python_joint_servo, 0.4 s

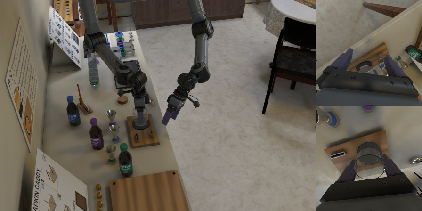R joints 9 -2 -23 78 -26 -86 -35, 429 -55 77, 0 0 -100, -99 10 0, 74. L joints 23 14 -30 66 -58 -39 -49, 501 76 84, 14 -42 -90, 73 -57 38, 94. Torso joints 757. Base. Camera 1823 -205 1251, -77 13 -62, 19 98 -3
right.servo_j([0.153, -0.032, -0.404, 1.356, -0.458, -1.504, -0.608])
right.gripper.move(0.074)
left.servo_j([0.407, 0.253, -0.521, 1.150, -1.015, -0.682, -0.850])
left.gripper.move(0.094)
torso.move(0.757)
base.move(0.000, 0.000, 0.000)

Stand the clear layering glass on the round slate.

right.servo_j([0.159, -0.028, -0.412, 1.339, -0.453, -1.488, -0.605])
right.gripper.move(0.094)
